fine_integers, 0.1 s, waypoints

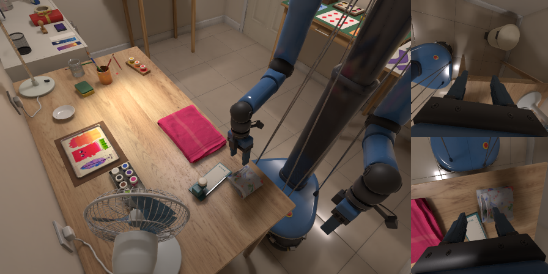R 398 -74 842, 0 19 -98, -2 98 19, 58. L 388 312 936, 20 0 -98, 98 0 20, 52. Base. Camera 892 289 1656, -42 -49 -76, -80 60 5
39816,-7406,84157,277,-31265,-3025,5843,38794,31238,93561,21126,21198,2208,5186,0,0,0

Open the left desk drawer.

39757,-7476,84133,285,-31283,-3091,5843,38747,31151,93615,21129,21199,2233,5186,-1513,-2093,-11
